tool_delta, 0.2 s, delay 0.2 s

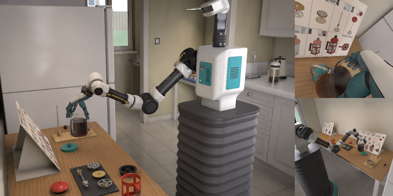R -367 497 1483, 0 100 -1, -97 0 25, 94, tips 14 -8 124, 21 104 124, 4 98 126, -12 96 122, -28 94 107. Base. Camera 686, 0 26 97, 100 -1 0

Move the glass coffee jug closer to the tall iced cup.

R456524501502512475485t500530503i499482504m500486499r500498500l500500500 B500500500
